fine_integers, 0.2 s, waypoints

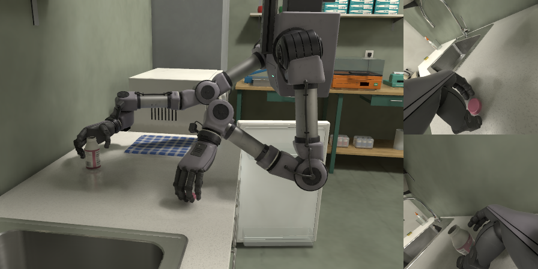R 663 165 977, -27 90 -34, 96 29 0, 64, tips 15 7 125, 24 86 126, 5 86 125, -14 87 122, -36 87 110. L 329 377 927, 0 0 -100, -55 -84 0, 44, tips 15 -18 124, 23 -76 125, 5 -76 125, -13 -77 122, -34 -76 109. Base. Camera 259 1233 1333, 5 -96 -28, -100 -5 2
66320,16451,97699,-12030,-16166,-8420,6444,1521,700,12469,2408,8645,12578,500,8643,12530,-1432,8652,12174,-3635,8655,10983,32852,37673,92678,30091,-8942,-63,4365,1475,-1765,12445,2315,-7635,12505,500,-7624,12532,-1343,-7667,12176,-3421,-7635,10937,0,0,0

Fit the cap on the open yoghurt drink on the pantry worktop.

66276,16710,97559,-12046,-16169,-8410,5948,1521,1000,12469,2408,8345,12578,500,8143,12530,-1432,8252,12174,-3635,8455,10983,32841,37686,92616,30087,-9054,-17,3657,1475,-2265,12445,2315,-7235,12505,500,-7124,12532,-1343,-7167,12176,-3321,-7235,10937,-6,-2,1
